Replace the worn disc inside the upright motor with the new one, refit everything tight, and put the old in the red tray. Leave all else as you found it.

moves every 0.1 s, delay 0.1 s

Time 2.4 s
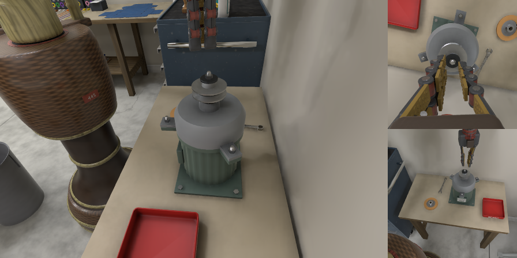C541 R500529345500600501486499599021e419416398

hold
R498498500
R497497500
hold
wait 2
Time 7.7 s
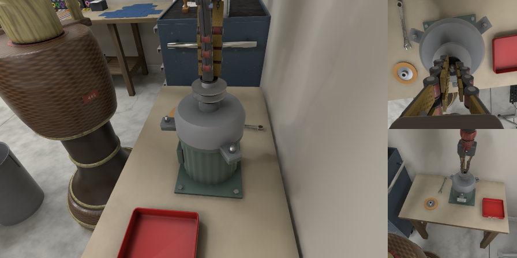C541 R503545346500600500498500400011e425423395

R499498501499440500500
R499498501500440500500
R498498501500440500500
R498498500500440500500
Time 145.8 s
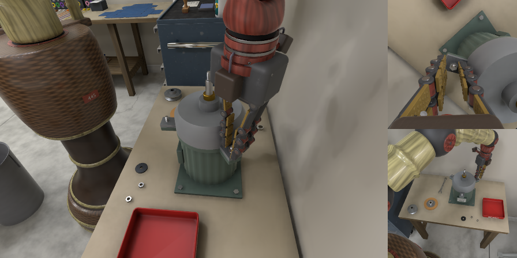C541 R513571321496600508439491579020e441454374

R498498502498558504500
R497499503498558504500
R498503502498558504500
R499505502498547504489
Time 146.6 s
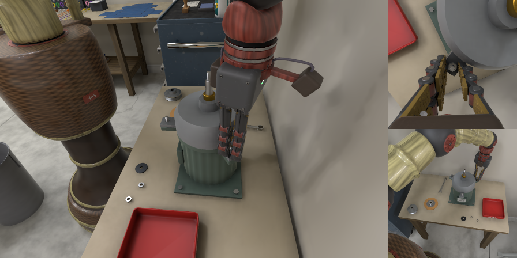C541 R513574322497600508549495587019e441455374

hold
hold
hold
R498498500500500500496
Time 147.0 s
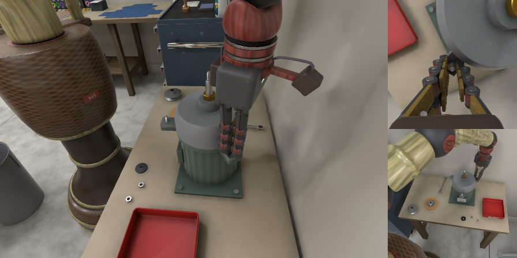C541 R513573322497600508549495587012e441455375

hold
R498498500502489500500
R498498500506468499500
R498498499508450497500
R498498499506443494500
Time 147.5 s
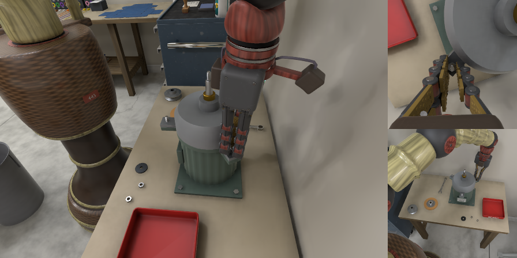C541 R513573322495599510531492595012e441457373

R498498500504442492500
R498498500503442492500
R498498500503442493500
R499498500502442492500
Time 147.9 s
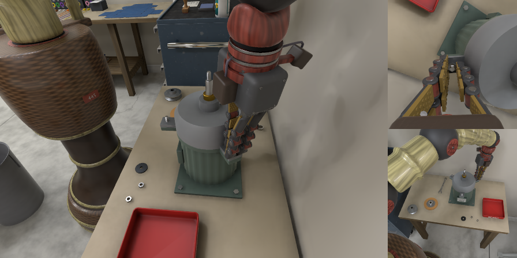C541 R513573322495599513451486586012e442458372

R499499500500442492500
R499499500498442492500
R499499500498452494500
R499499499499474497500
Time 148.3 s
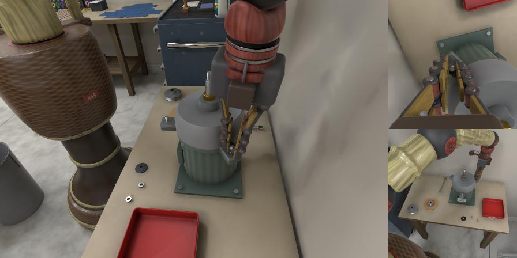C541 R513573322496599510403494522012e441456374

hold
R499499499500499499500
Re502512498
hold
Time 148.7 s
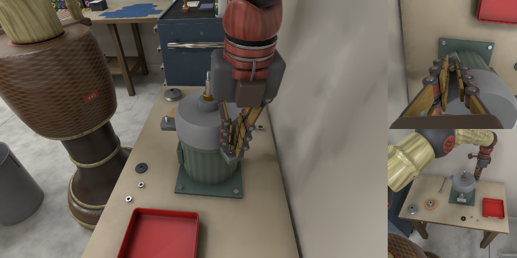C541 R513573322496600508400496498012e441456374

hold
hold
R499498500500500500500
hold
hold
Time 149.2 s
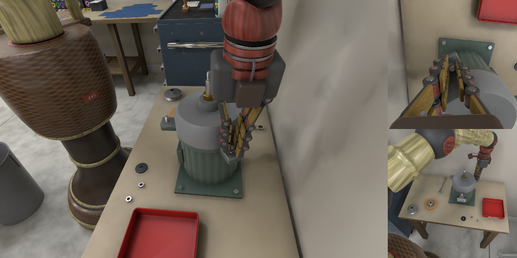C541 R513573322496600508400496498012e441456374

hold
R498498500500500500500
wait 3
R498498501500500500510
R499498501500500500508
hold
hold
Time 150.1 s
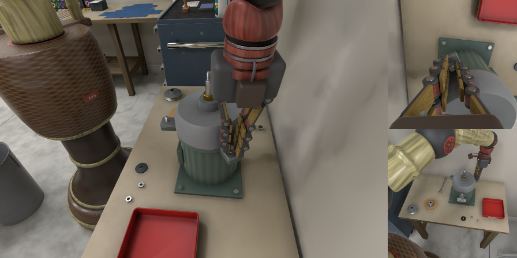C541 R513573322496600509400496497012e440456374

hold
hold
hold
hold
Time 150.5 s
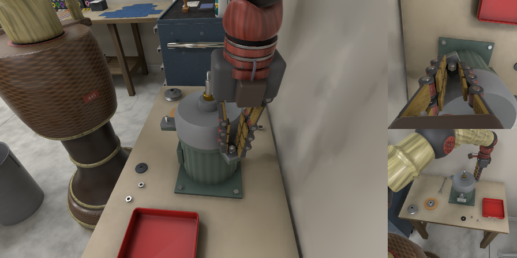C541 R513573322496600509400496497020e441456375

R498498500499504500500
R499495499499523501500
R500492499498544503500
R500493498498555504500
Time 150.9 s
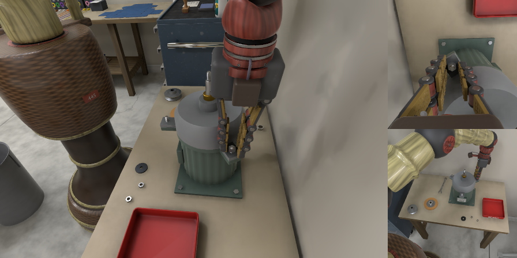C541 R513572322497600508402495519020e440456375

R500496498498557504500
R499498498498557504500
R499498499498558504500
R498498502498558504500
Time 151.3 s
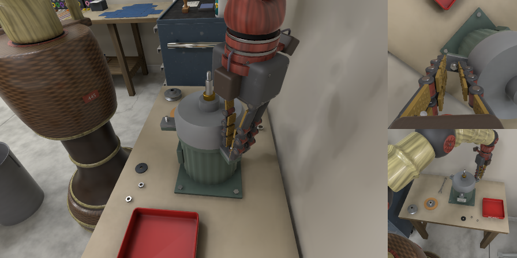C541 R513571321496600508448491585020e440455374

R498498503498558504500
R498501502498558504500
R498505501499555504489
R499505501499537503500
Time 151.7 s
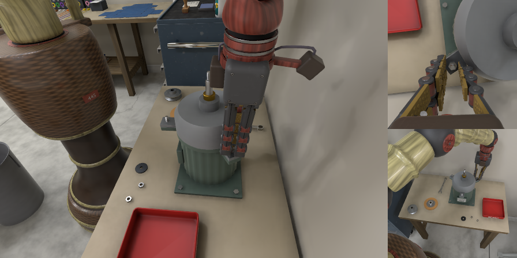C541 R513572322497600508537494593020e440455374

hold
hold
R498497501500500499500
hold
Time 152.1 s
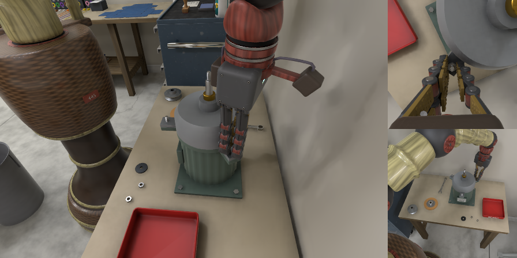C541 R513573322496600508549495587013e441456374

hold
R498498500500500500496
R498498500501497500500
R498497500504479499500
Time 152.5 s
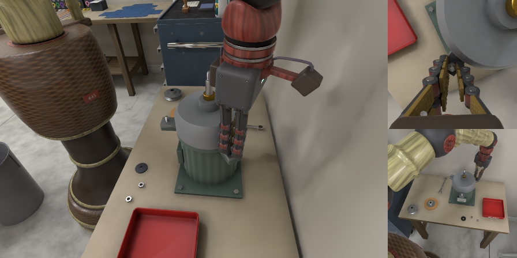C541 R513573322497600508549495587012e440455374

R498497499507457498500
R498497499507445496500
R498497500505442494500
R498497500503442492500
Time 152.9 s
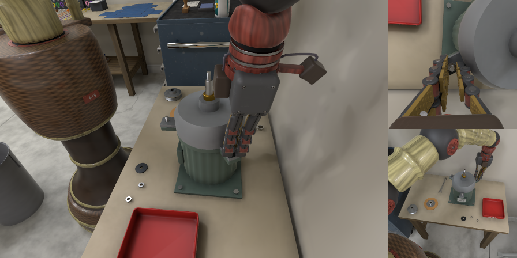C541 R513573322494599513491486599012e442458372

R498498500503442492500
R498498499502442492500
R498498499501442492500
R499498499499442493500
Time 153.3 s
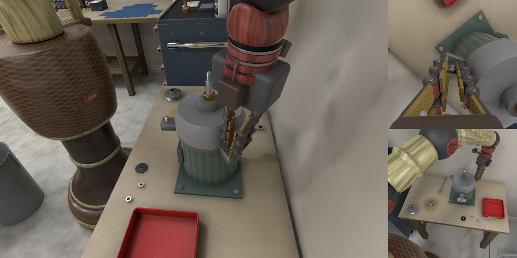C541 R513573322495599512420489559012e441458373

R499498499498444493510
R499499499498462495508
R499499499499484498500
hold
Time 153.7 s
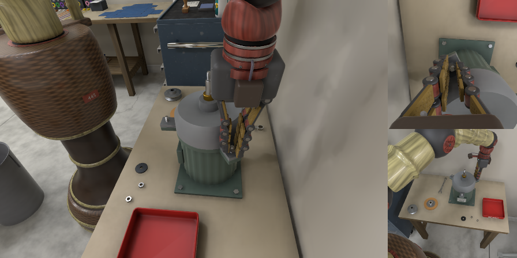C541 R513573322497600508400497500012e441456374

hold
hold
R499496501500502500500
R499494501499521501500
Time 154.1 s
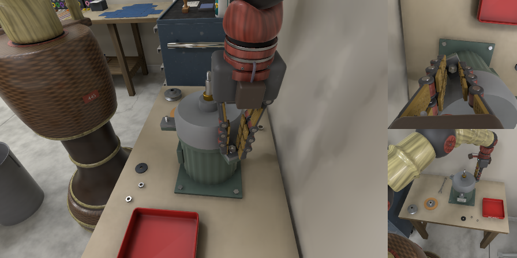C541 R513573322496600508400496499020e441456374

R499492500499543503500
R499493499498555504500
R499496498498557504500
R499498499498557504500
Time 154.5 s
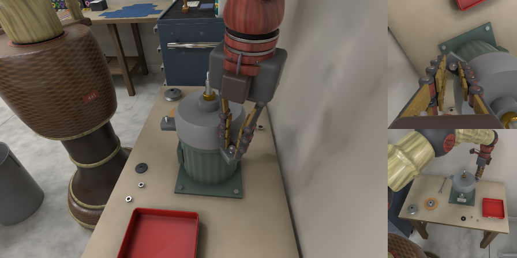C541 R513571321496600508418493556020e440455374

R499498500499558504500
R499498501499558504500
R498498502498558504500
R498501502498558505500
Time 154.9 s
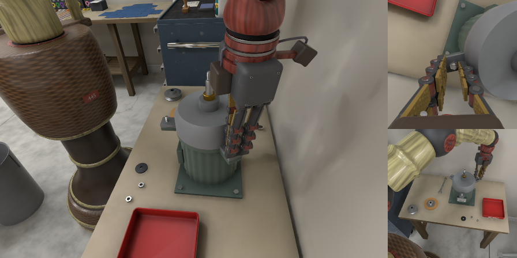C541 R513571321497600508487491599020e440455374

R498505502498555504489
R499505501499537503500
Re502512499
R499497500500503500500
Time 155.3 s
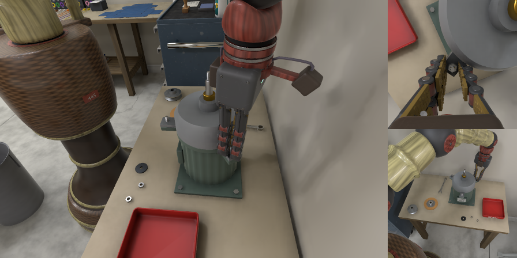C541 R513573322496600508549494587020e441455374

hold
hold
hold
hold
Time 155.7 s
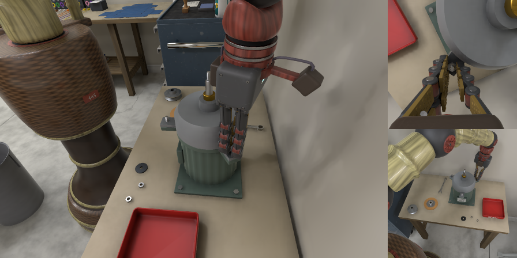C541 R513573322497600508550494587012e441455374

R498498500500497500496
R498498500503479499500
R498498499507457498500
R498498499507445496500
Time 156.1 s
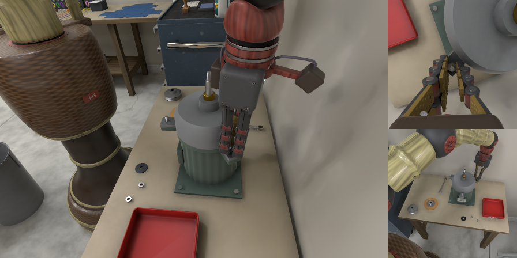C541 R513573322496599510531492595012e441456374

R498498499505442493500
R498498500504442492500
R499498500503442492500
R499498500502442492500
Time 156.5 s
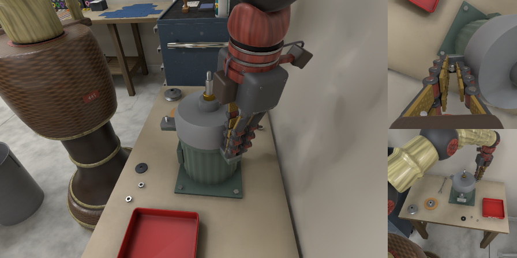C541 R513573322494599513451486586012e442458372

R499499500501442492500
R499499500499442492500
R499499500498444493510
R499499500498462495508
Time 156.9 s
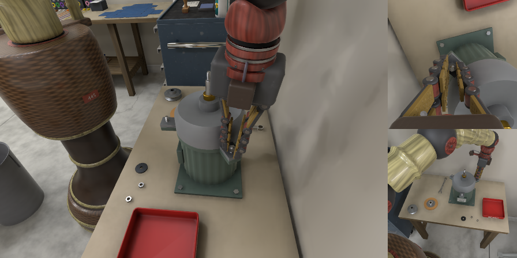C541 R513573322496600509401495513012e441456374

hold
R499499499500497499500
hold
hold
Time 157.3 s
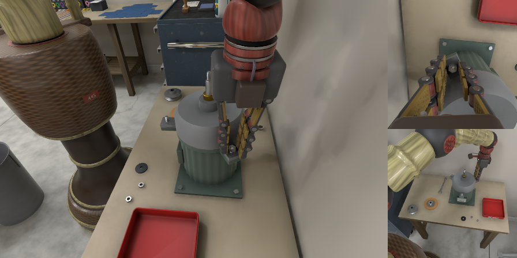C541 R513573322497600508400497499022e441455374

R499497501500503500500
R499494501499521502500
R499491500499543503500
R499492499498555504500
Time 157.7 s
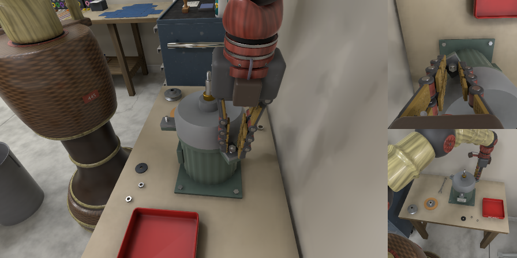C541 R513572322496600508402495519020e441455374

R499496498498557504500
R499499499498558504500
R499499500499558504500
R499498501499558504500
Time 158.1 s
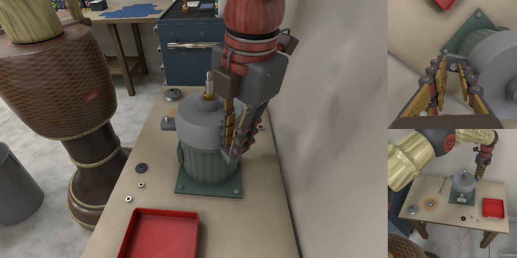C541 R513571321497600508457491590020e440454374

R498498502498558504500
R498501503498558504500
R498505502498555504489
R499504501499537503500
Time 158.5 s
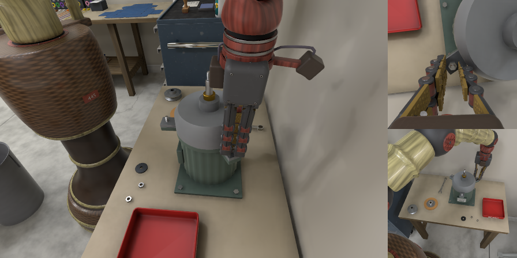C541 R513572322497600508528493596020e440454374

R499501500
Re503513498
R498498501500500500500
hold
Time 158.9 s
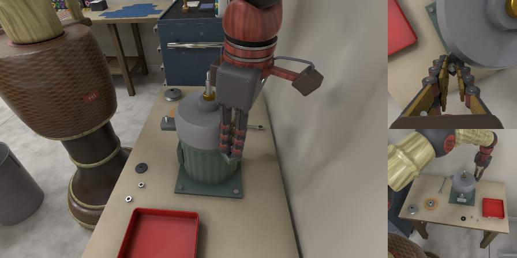C541 R513573322497600508549495587013e441455374

hold
R498497500500500500496
R498497500500497500500
R498497500504479499500
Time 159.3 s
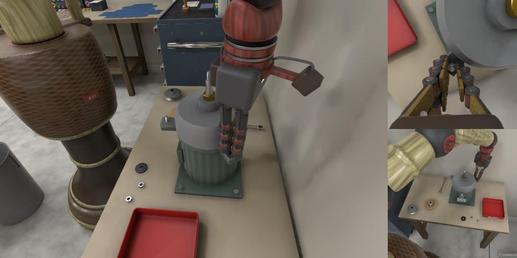C541 R513573322497600508549495587012e441455374

R498497499507457498500
R498497499507445496500
R498497499505443493500
R498497499504442492500
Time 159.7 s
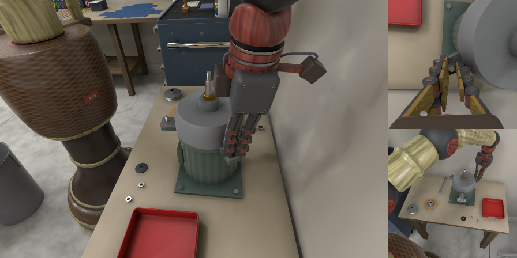C541 R513573322494599513491486599012e442458373

R499498499503442492500
R499498499502442492500
R499498500501442492500
R499498500499441492500
